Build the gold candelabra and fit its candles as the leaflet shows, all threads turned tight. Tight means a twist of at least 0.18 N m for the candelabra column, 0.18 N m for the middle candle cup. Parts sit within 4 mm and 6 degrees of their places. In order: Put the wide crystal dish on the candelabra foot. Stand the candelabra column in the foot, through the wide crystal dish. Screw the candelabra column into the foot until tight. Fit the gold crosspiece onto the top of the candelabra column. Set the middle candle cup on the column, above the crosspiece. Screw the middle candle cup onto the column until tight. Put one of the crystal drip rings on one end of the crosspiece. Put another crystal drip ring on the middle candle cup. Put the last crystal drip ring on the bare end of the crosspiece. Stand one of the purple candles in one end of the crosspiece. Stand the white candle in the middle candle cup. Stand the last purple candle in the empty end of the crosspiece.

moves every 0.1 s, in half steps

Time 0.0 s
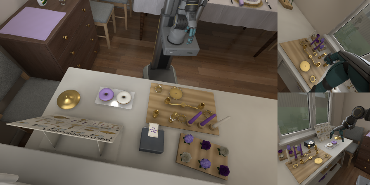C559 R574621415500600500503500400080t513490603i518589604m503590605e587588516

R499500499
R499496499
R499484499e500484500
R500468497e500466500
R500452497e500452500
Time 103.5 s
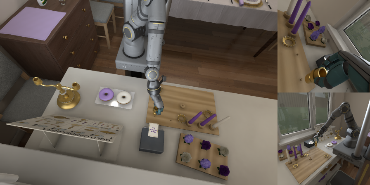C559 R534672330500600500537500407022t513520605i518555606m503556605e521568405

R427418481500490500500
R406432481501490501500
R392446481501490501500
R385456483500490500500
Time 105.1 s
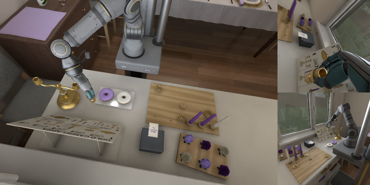C559 R451639332500600500557500418022t513520605i518555606m503556605e494569397

R388470541500496500500e450526472
R388474543500496500500
R391478546
R390484550500498500500
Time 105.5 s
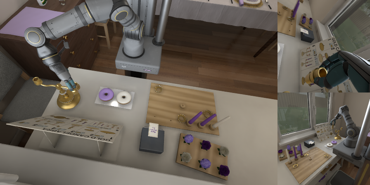C559 R430634340500600500558500419022t513520605i518555606m503556605e483575393

R390490553
R391500555
R396510556t501516496i500489497
R406524554
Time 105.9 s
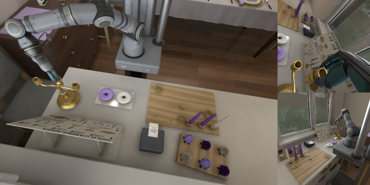C559 R409635351501600500559500419022t512520605i518555606m503556605e467583393

R421538547
R442546533e451548506
R467548518
R488538507
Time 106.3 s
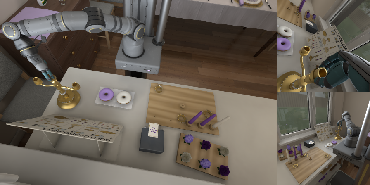C559 R399644357501600500559499419022t512521605i518555606m503556605e457592394

hold
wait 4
R501500499
hold
hold
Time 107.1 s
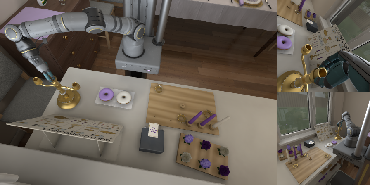C559 R399645357500600500559500419022t512521605i518555606m503556605e457593394

hold
R504500498503498503500
R508502497
R508502497503500503500
R504502498
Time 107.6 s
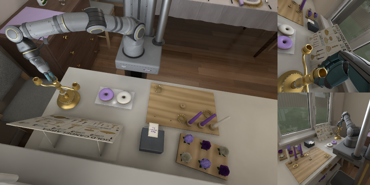C559 R400646356499600501559502420022t512521605i518555606m503556605e458592393

R500506500
R500508500t503516496
R500510500
R501510499
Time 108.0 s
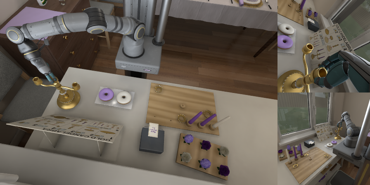C559 R400647356499600502559502419022t513520605i518555606m503556605e458592393

hold
hold
hold
R503500500500508500500
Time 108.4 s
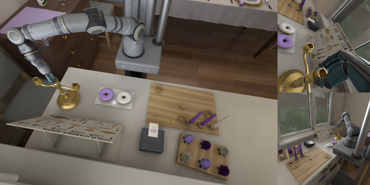C559 R400648356499600502559502419022t512520605i518554606m503556605e458592393

R503500500500518500500
R503500500500536500500
R501500499500554500500
R501498499499578499500e559452492
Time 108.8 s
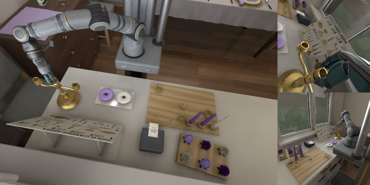C559 R400648356499600502536502407022t512520605i518554606m503556605e462588393

R501500499499598499500
R500500500500610500500
R501500501499614501500
R501502501499614501500e590466491
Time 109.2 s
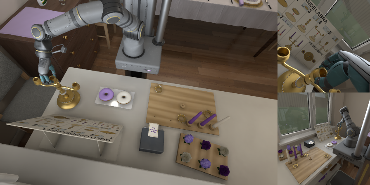C559 R400648356500600501467501406022t511521605i519555606m503557605e477578392

R501502501500614500500
R501502501500614500500e589512457
R500504503500614500500
R500502503501614501500t505515496
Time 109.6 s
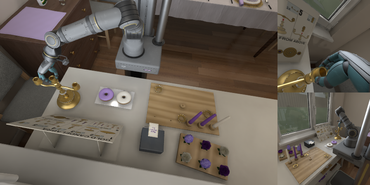C559 R400648356501600500412501452022t512522604i519556606m503558605e493579385

R500502500501614501500e571616410
R500502500501614501500
R500502500501614501500
R501502501501614501500
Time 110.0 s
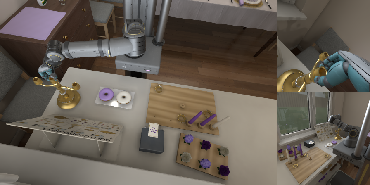C559 R399648356501600500403501523022t514522604i519556606m503557605e502600370

R501502501501616501500e450590472
R501502501503616500500t502514496i498486496
R501502501501612499500
R500502503501598499500
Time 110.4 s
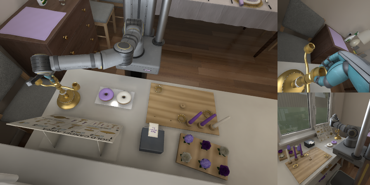C559 R399648356500600500443501582022t515522604i518557606m503557605e490613367

R503502503500578500500
R503502503500548500500
Rt500515496i499487496
hold
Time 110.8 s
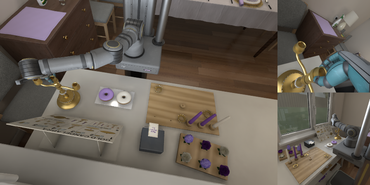C559 R399648356500600500469500595022t515521605i518556606m503556605e478614370

hold
Rt499512497i499490497m500497499
Rt499504499i500497499m500499500
R501502499501494499500t500499500i500501500m500501500
R501502499501488499500t500499500i500501500m500502500
R501502499500472500500t500498500i500502500m500502500e536506487
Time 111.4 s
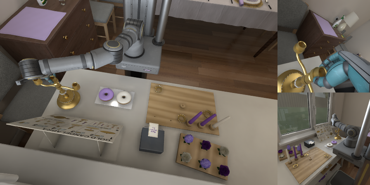C559 R399649356500600500466500594025t516519605i518557606m503557605e478614370

R501500499499452499500t500498500i500502500m500503500
R501498499499422499500t499495500i500507500m500506500
R501498499500400500500t498494500i499509499m500510500e600478487
R501498499499388501500t498496500m500506500
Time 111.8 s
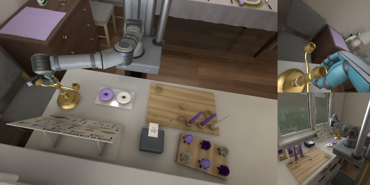C559 R399649356501600500429501570035t515515605i518564606m503563605e492612367

R500498500500386503500i500502499m500502500
R501498501501386501500i500499500e549412529
R501500501501384501500t499500500
R501500501501384501500e481374567
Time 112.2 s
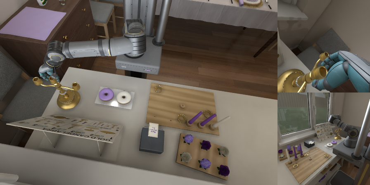C559 R400649356501600500400501503039t513513605i518566605m503565605e502597372

R500500503500384500500
R500500503500386500500e424398590
R499496501499384501500
R499494499499384501500
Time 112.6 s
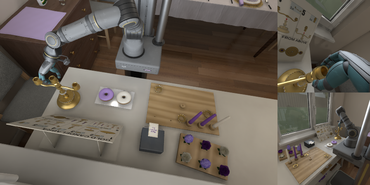C559 R400649356501600501425502434039t513513605i518565605m503565605e490577388

R499494499499382501500e412500533
R497496500499382501500
R499500501500382500500
R499500504500384500500
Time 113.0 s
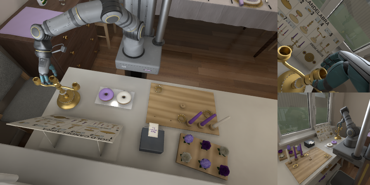C559 R400648356499600500491500400039t513513605i518565605m503565605e474579393

R500502503501386499500e409568500
R500502503500402497500
R500504503500422497500
R500502503499454499500
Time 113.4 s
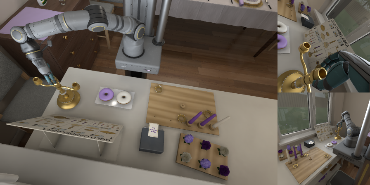C559 R400648356500600500553500415039t513513605i518565605m503565605e459591394

R501500501500480500500
hold
hold
hold
Rt500505500i500495500m500496501
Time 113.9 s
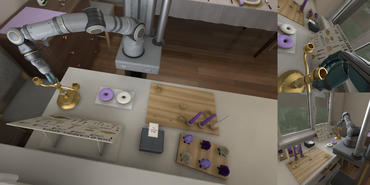C559 R400648357500600500561500421039t513513605i518565605m503565605e457593394

R500500500500502500500
R500500500500504500500t500505500i500495500m500495500
R500500500500506500500t500505500i500495500m500494500
R500500497500510500500t500505500i500495500m500494500
